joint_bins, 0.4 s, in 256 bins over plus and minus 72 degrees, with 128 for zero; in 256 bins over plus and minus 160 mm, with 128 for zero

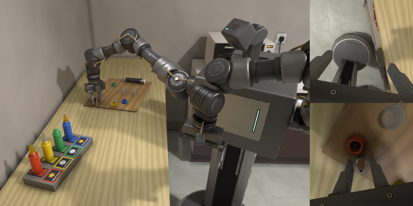R joints 48 122 -90 78 -58 28 -13, 29 -810 31, 0 0 -100, -92 40 0, 33. L joints 138 -5 -105 105 -56 41 -154, 384 -45 214, 0 0 -100, 0 -100 0, 110. Torso joints 622. Base. Camera 966 117 742, -76 -43 -49, -50 87 1

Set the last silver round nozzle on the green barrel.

129 127 127 128 129 128 129 76 128 128 128 128 128 128 128 255 128 128 128 128
